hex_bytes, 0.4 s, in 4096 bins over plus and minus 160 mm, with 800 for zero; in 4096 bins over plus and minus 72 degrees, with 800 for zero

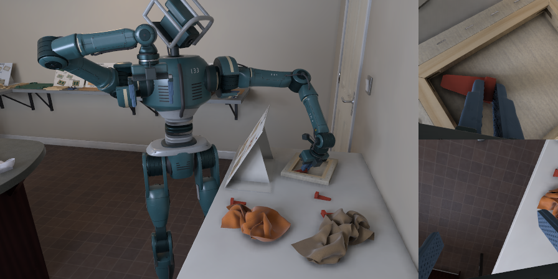R -193 233 993, 0 100 0, 97 0 26, 110. L 420 626 1266, -15 83 53, 97 1 26, 12. Base. Camera 649, -1 35 94, 100 3 0

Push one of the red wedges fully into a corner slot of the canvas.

8008008008008008000008047C67F1800800800E67800800800
